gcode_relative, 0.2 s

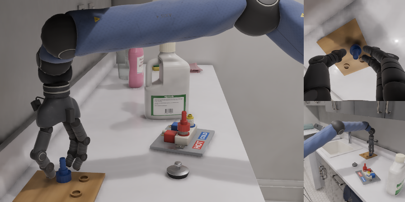R 987 -18 50, 0 1 -100, -29 -96 -1, 46, tips 0 -35 177, 15 33 178, -15 34 178. Base. Camera 506 694 469, 31 -90 -29, -94 -33 0

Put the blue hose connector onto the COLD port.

G91 G1 X0.7 Y-1.1 Z-11.8 A-0.2 B0.1 C0.1 S46.0
